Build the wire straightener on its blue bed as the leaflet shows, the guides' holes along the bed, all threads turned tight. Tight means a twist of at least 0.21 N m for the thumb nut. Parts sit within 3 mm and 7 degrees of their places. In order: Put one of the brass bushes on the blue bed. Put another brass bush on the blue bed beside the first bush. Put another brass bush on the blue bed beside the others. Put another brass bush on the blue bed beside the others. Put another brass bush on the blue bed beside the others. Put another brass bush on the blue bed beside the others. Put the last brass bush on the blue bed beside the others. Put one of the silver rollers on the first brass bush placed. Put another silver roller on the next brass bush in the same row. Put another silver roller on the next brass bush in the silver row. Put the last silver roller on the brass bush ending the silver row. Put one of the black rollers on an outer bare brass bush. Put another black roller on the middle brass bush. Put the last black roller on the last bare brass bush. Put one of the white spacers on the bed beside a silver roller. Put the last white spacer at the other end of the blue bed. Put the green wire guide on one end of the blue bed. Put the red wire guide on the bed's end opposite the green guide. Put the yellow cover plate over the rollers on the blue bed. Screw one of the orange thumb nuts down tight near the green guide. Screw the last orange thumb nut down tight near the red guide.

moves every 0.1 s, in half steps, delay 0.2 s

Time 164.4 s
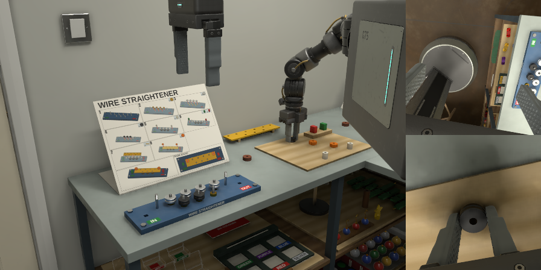C520 R585640609500600500582500557031e625531583 L498536406500600500456500590110e539449354

R495422493
R484428473e524492497
R466448450e510500498
R447472426
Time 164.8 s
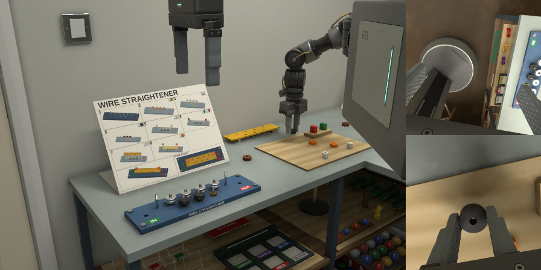C520 R584627608500600500582500557031e631529581 L498536406500600500456500590110e539449355

R437488413
R432498404
R433500402
R432500404
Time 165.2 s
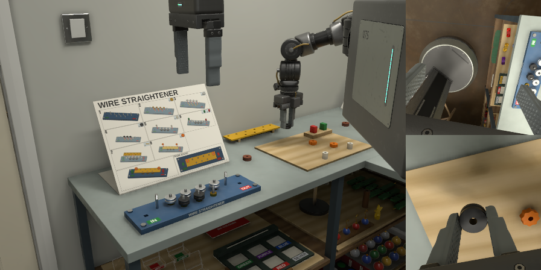C520 R574622593500600501582500557031e627529582 L498536406500600500456500590110e539449354

R432498404
R432500404
R434500405
R434498405
